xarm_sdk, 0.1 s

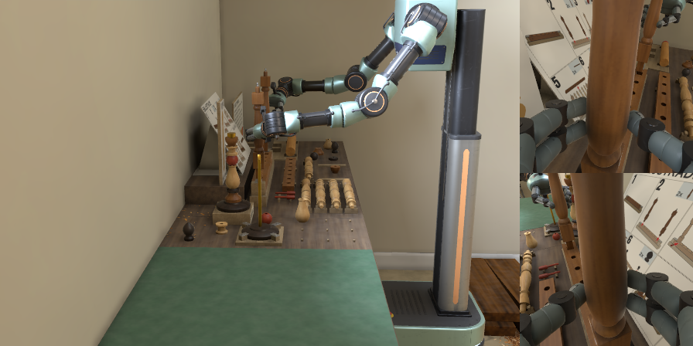R 642 -202 256, 32 87 -37, 94 -34 1, 30, tips 0 -24 145, 12 23 146, -12 24 146. L 637 186 241, 32 -88 -35, -94 -34 1, 30, tips 0 25 145, 12 -22 146, -12 -24 146. Base. Camera 436 2303 681, 9 -96 -26, -100 -9 -1
right.set_servo_cartesian([641.6, -201.5, 256.2, 178.9, -68.6, 71.0])
right.set_gripper_position(203)
right.move_thumb(0.0, -24.1, 145.0)
right.move_index(11.5, 22.8, 146.2)
right.move_middle(-11.5, 23.6, 146.1)
left.set_servo_cartesian([637.2, 185.6, 240.9, 177.6, -69.6, -67.7])
left.set_gripper_position(205)
left.move_thumb(0.0, 24.7, 144.9)
left.move_index(11.5, -22.0, 146.0)
left.move_middle(-11.5, -23.6, 146.1)
base.move(0.0, 0.0, 0.0)

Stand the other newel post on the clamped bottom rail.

right.set_servo_cartesian([641.3, -201.6, 256.9, 178.8, -68.6, 71.1])
right.set_gripper_position(104)
right.move_thumb(0.0, 0.1, 135.8)
right.move_index(11.5, 2.0, 138.3)
right.move_middle(-11.5, 3.4, 139.3)
left.set_servo_cartesian([636.9, 185.6, 236.6, 177.7, -69.6, -67.8])
left.set_gripper_position(105)
left.move_thumb(0.0, 1.0, 135.1)
left.move_index(11.5, -3.8, 139.0)
left.move_middle(-11.5, -4.5, 139.7)
